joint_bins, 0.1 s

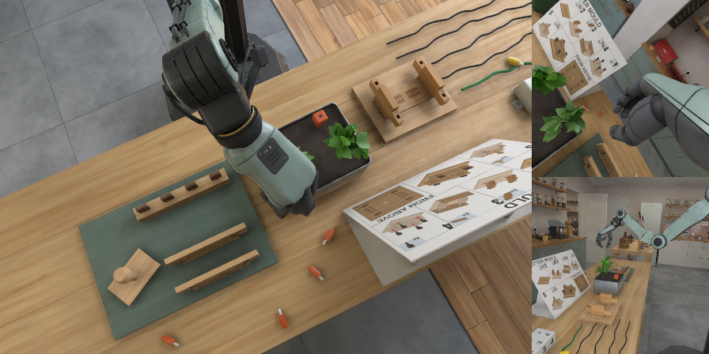R joints 3 38 87 18 -92 -36, 761 32 291, 5 -10 -99, 80 60 -2, 26, tips 19 34 149, 31 78 150, 8 79 150, -13 48 80. Torso joints 762. Camera 916 -11 904, -28 4 -96, 26 96 -4

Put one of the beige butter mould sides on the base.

132 130 119 124 137 131 57 128 128 128 128 128 128 128 128 128 128 128 128 128
